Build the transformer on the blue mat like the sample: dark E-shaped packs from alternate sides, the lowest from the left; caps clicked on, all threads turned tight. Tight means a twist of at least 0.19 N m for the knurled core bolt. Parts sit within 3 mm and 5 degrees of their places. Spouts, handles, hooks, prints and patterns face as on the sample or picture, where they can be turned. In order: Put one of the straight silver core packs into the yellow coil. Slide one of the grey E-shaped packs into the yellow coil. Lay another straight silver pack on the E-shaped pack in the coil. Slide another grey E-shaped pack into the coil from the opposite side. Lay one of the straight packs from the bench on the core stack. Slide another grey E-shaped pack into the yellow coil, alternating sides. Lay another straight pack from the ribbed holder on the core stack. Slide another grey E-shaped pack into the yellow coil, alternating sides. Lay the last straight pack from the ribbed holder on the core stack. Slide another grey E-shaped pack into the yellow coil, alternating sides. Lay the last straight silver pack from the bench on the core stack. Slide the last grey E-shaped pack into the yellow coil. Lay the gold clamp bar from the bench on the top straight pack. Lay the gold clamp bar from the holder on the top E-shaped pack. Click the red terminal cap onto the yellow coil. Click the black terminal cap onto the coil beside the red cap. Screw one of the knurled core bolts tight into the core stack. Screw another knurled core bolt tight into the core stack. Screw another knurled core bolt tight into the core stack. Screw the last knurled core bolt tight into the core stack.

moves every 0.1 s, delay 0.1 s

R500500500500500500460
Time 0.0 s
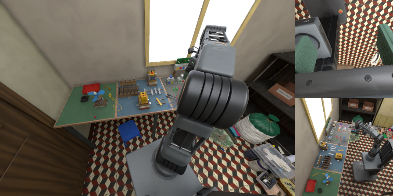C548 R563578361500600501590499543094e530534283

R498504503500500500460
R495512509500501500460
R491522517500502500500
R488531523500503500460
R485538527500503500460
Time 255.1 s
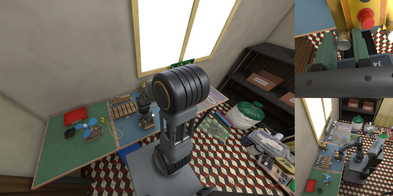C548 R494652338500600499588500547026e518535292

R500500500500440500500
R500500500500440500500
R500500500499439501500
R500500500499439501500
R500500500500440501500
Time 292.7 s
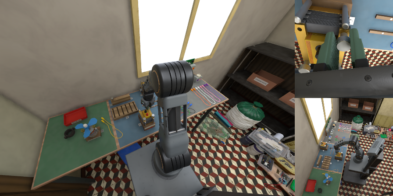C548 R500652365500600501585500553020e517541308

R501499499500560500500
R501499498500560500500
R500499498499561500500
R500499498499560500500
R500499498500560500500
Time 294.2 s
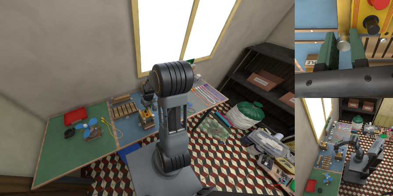C548 R501652365499600500415500448020e517541308

hold
hold
R500499500500499500506
R500499500500494500500
R500499500500473500500
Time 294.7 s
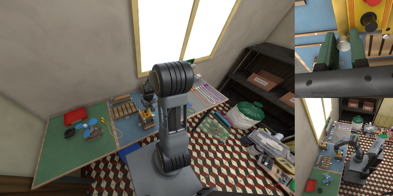C548 R501652365499600500413500451020e517541308

R500499500500452500500
R500500500500442500500
R500500500500440500500
R500500500500439500500
R500500500500439500500
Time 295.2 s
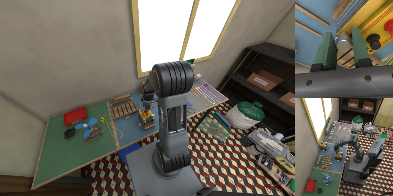C548 R501652365500600500485500401026e517541308

R500500500500440500500
R500500500500440500500
R500500499500439500500
R500500500500439500500
R500500500500440500500
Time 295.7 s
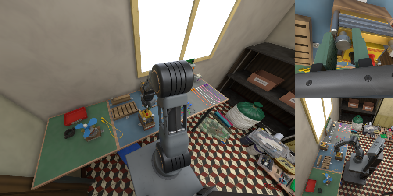C548 R501652365500600501582500443026e517541308

R500500500499440500500
R500500500500439500500
R500500500500439500500
R500500500500439500500
R500500500500440500500
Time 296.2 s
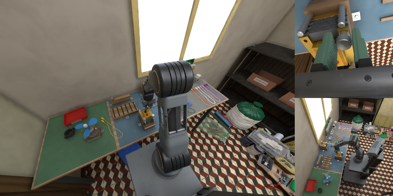C548 R501652365500600501588500548026e517541308

R500500500500440500500
R500500500500439500500
R500500500500439500500
R500500500500440500500
R500500500500440500500
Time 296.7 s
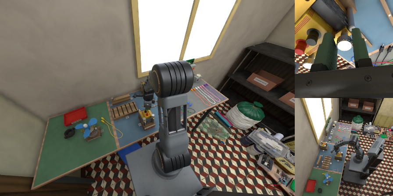C548 R500652365500600501495499600026e517541308

R500500500500439500500
R500500500500439500500
R500500500500439500500
R500500500500440500500
R500500500500444500500
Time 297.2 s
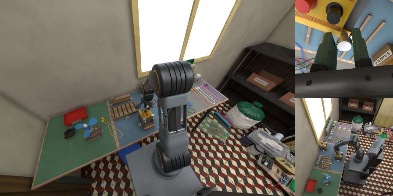C548 R500652365500600501408500540026e517541308

R500499500500464500500
R500499500500486500500
hold
hold
R500500500500502501492
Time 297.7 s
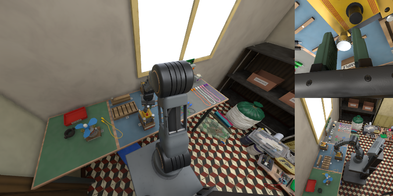C548 R500652365500600501400500498026e517541308

R500500500500506501500
R500500500500526500500
R500500500500548499500
R500500500500558500500
R501500500500560500500
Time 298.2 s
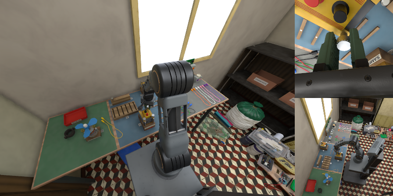C548 R500652365500600501410499544020e517541308

R501500500500561500500
R501500500500561500500
R501500500500560500500
R501500500500560500500
R501500499500561500500
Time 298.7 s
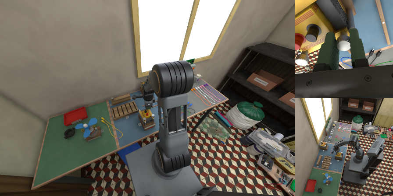C548 R500652365500600501511499599020e517541308

R501500499499561500500
R501500499499560500500
R501500499500560500500
R501500499500561500500
R501500498499561500500
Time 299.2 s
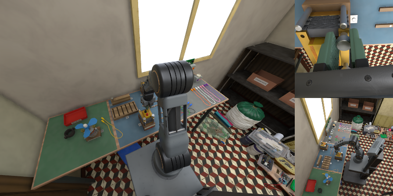C548 R500652365500600501589499545020e517541308

R501500498499561500500
R500500498499560500500
R500500498500560500500
R500500498500561500500
R500500498499561500500
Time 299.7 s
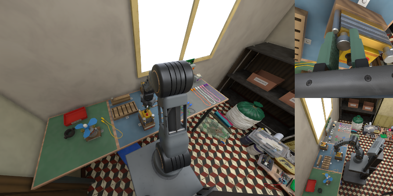C548 R501652365500600501580500440020e517541308

R500500499499561500500
R500500499500560500500
R499500499500560500500
R499500499500561500500
R499500499500561500500
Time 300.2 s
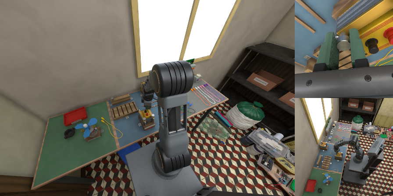C548 R501652365500600500481500402020e517541308

R499500499500560500500
R499500500500556500500
R500500500500536500500
R500500500500514500500
hold
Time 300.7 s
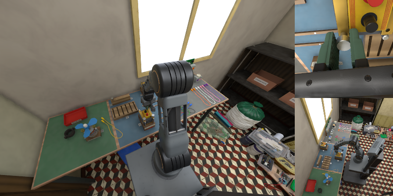C548 R501652365500600500412500452020e517541308

hold
R500500500500499500506
R500500500500494500500
R500500500500473500500
R500500500500452500500
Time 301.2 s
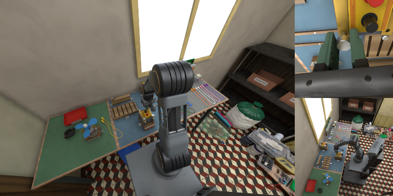C548 R501652365500600500416500445020e517541308

R500500500500442500500
R500500500500440500500
R500500500500439500500
R500500500500439500500
R500499500499439500500
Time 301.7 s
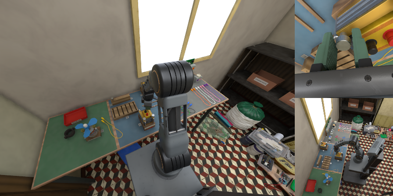C548 R501652365500600501508501400026e517541308

R500499500499440500500
R500500500500440500500
R500501500500439500500
R500500500500439500500
R500500500500440500500
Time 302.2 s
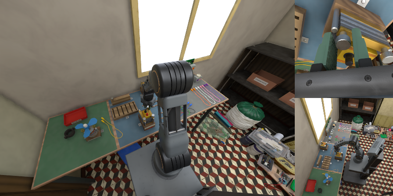C548 R501652365501600500593500463026e517541308

R500500500500440500500
R500500500500439500500
R500500500500439500500
R500500500500439500500
R500500500500440500500
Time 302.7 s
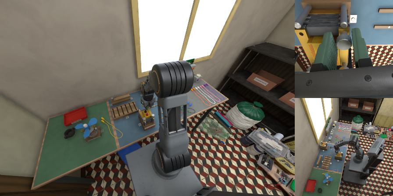C548 R501652365500600501574499567026e517541308

R500500500500440500500
R500500500500439500500
R500500500500439500500
R500500500500440500500
R500500500500440500500
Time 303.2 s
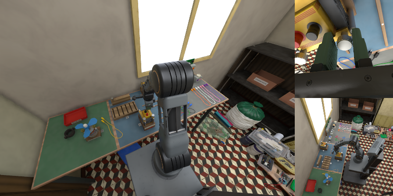C548 R500652365500600501473499596026e517541308

R500500500500439500500
R500500500500439500500
R500499500500440500500
R500499500500444500500
R500500500500464500500
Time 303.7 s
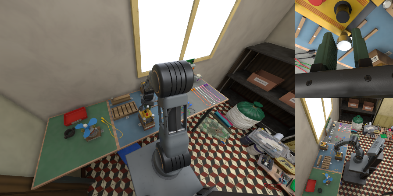C548 R500652365499600500402499519026e517541308

R500500500500486500500
hold
hold
R500500500500501500492
R500500500500506500500
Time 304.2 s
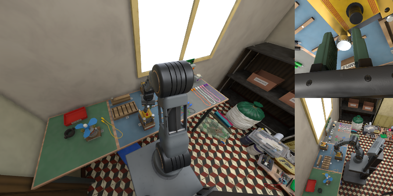C548 R500652365499600500400499497026e517541308

R500500500500526500500
R500500500500548500500
R500500500500559500500
R501500500500560500500
R501500500500560500500
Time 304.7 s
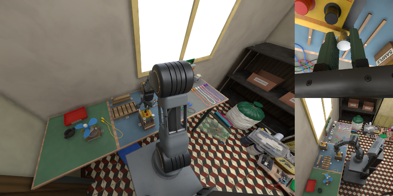C548 R500652365499600501422499562020e517541308

R501500500500561499500
R501500500500561499500
R501500500500561500500
R501500499500560500500
R501500499500560500500
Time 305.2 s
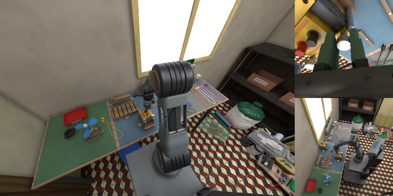C548 R500652365500600501522499598020e517541308

R501500499500561500500
R501500499500561500500
R501500498499561500500
R501500498499561500500
R501500498500560500500
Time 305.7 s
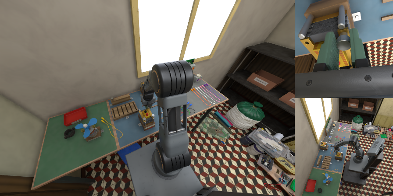C548 R500652365500600501597500524020e517541308

R500500498500560500500
R500500498499561500500
R500500498499561500500
R500500498500561500500
R500500498500560500500
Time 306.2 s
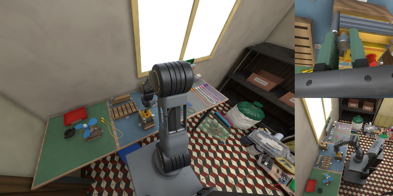C548 R501652365500600500564500423020e517541308

R499500499499560500500
R499500499499561501500
R499500499500561500500
R499500499500561500500
R499500499500561500500
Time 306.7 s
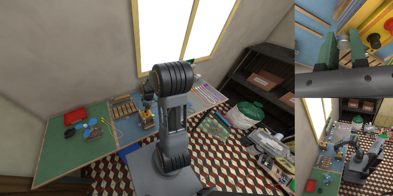C548 R501652365500600500460500408020e517541308

R499500500500557500500
R499500500500536500500
R500500500500514500497
hold
hold
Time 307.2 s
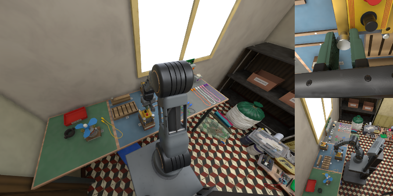C548 R501652365500600501412500452020e517541308

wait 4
R500500499500499500506
hold
R500500499500498500500
R500500499500493500500
R500499500500473500500
R500499501500452500500
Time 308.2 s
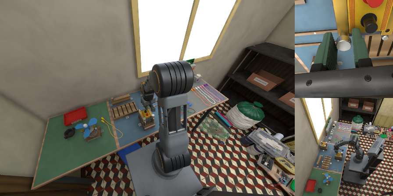C548 R501652365500600501417500444026e517541308

R500500501500442500500
R500500500500441500500
R500500500500440500500
R500500500500440500500
R500500500499440500500
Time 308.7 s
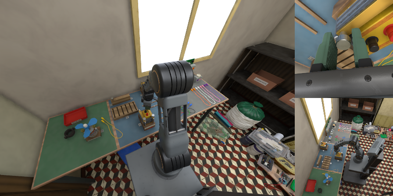C548 R500652365500600501497501400026e517541308

R500500500499440500500
R500500500500440500500
R500500500500444500500
R500500500500465500500
R500500500500487500500
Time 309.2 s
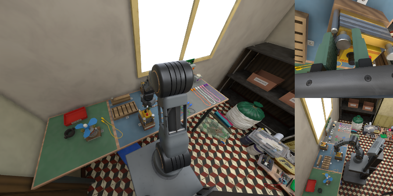C548 R500652365500600500587500450026e517541308

hold
hold
R500500500500500500474
hold
hold
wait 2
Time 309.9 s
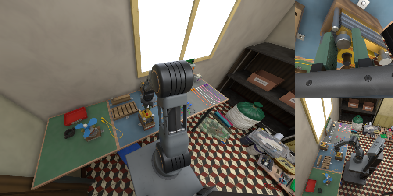C548 R500652365500600500592500461022e517541308

hold
R501500500500505500500
R501500500500525500500
R501500500500547500500
R501500500500559500500
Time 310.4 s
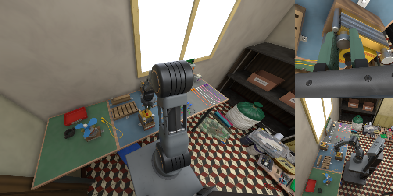C548 R501652365500600500586500449019e517541308

R501500500500562500500
R501500500500563500500
R500500499500563500500
R500500499500563500500
R500500499500563500500
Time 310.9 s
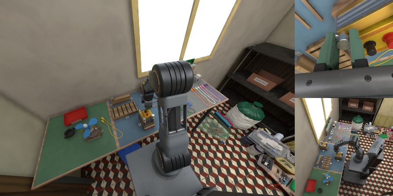C548 R500652365500600501484501401020e517541308

R500500499499563500500
R500500499500559500500
R500500499500538500500
hold
hold
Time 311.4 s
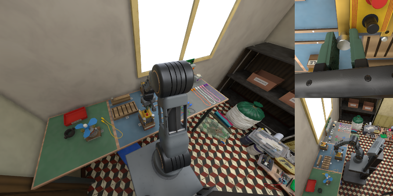C548 R501652365500600501415500448019e517541308

hold
R500500500500501500510
hold
hold
hold
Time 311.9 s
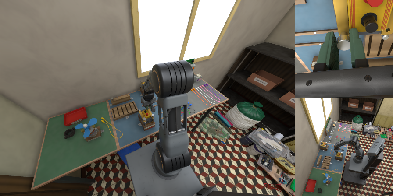C548 R501652365500600501413500450028e517541308

hold
hold
R499491500500500500507
R497483501500498500500
R488480505500487500500
R478485509500476499500
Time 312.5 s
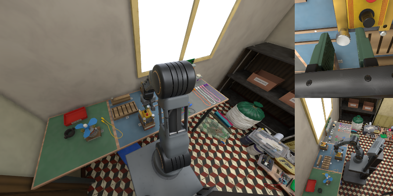C548 R500648365500600501414500450035e517540306

R472494512501470498500
R471502512501468498500
R470505513501467498500
R470506513501467498500
R470507513501467498500
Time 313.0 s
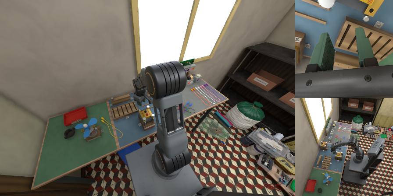C548 R486645370502600503451503413035e512542309

R470507513501467498500
R470506512501467499500
R470506512501467499500
R470506513501467498500
R469507513502467498500
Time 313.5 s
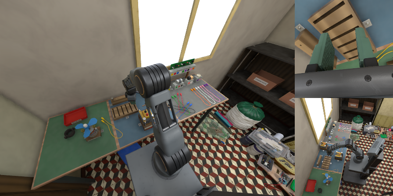C548 R470649377503600506510506401035e503548316

R469507513502467499500
R470506512501467499500
R470506512501467498500
R469506512501467498500
R469506512501467498500
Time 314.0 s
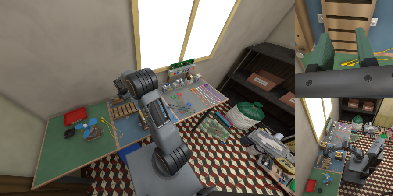C548 R453652383502599510566506425035e494556321

R470507513501467498500
R470507513501467498500
R469506512501467499500
R469506512501467499500
R469506512502467499500
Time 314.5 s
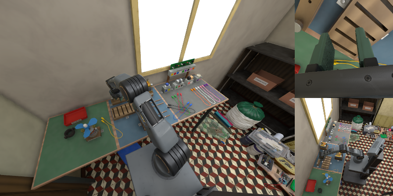C548 R437656390499599513597504477035e485567326

R470507512502467498500
R471506512501468498500
R476505510501474499500
R482504507501480499500
R490502503501489499500
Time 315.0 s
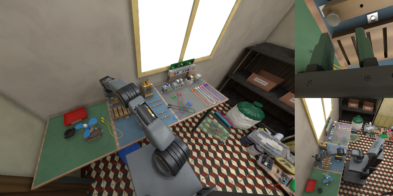C548 R421659395495599513594500533035e478582329

hold
R500500500500500501500
hold
hold
R499504504500500500495
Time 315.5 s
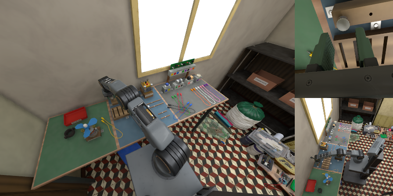C548 R418660396494599513591500542035e476585330

R497508508
R496514510
R496516509
R498515506
R499511503
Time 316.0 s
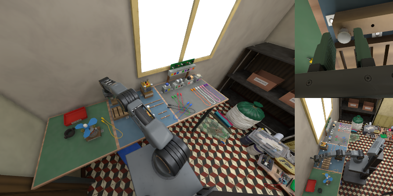C548 R417665400494599513591500542030e475594332

R500506500
hold
R500500500
hold
hold
R500500500500499500496
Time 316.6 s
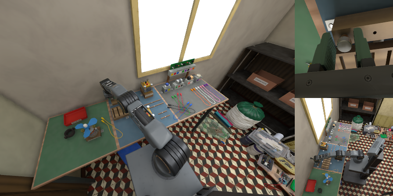C548 R417668400494599513591500542030e475597333

hold
R500500500500500500500
hold
hold
R501500500500500500496
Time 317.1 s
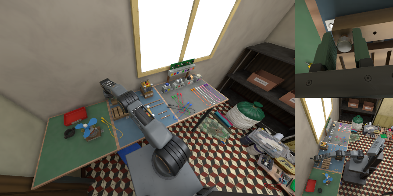C548 R417668400494599513590500543026e475597333

hold
R500499500500500500496
hold
R500500500500500500496
hold
